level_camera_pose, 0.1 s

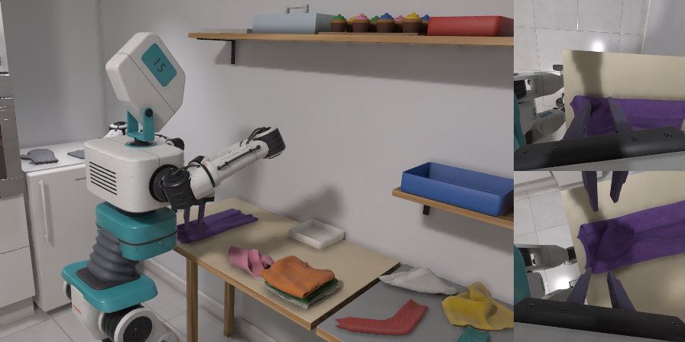R -217 661 1496, -11 97 21, 92 2 39, 38. L -297 650 1650, 6 100 -4, 54 0 84, 41. Base. Camera 1514, 1 28 96, 100 -4 0
R446665624489597521592502539038 L426663662506600496554500584041 B500500500

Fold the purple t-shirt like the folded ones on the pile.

R445667624489597521587499549038 L424664658504600498559499581041
